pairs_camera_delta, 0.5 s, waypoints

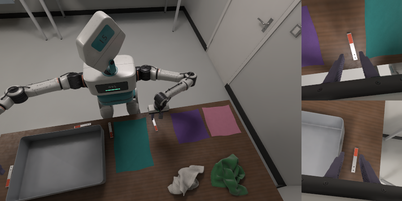R -837 393 803, 3 82 57, -98 15 -16, 46. L 39 123 1067, -7 51 86, -98 14 -16, 46. Base. Camera 1888, 6 -51 -86

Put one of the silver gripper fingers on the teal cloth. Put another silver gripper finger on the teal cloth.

R: position x=-16 y=+21 z=+32 rotation rx=-0.1 ry=+0.2 rz=+0.5 grip=-7 | L: position x=-4 y=+19 z=+23 rotation rx=+0.4 ry=-1.4 rz=-2.6 grip=-7 | base forward=+0 left=+0 turn_left=+0.0
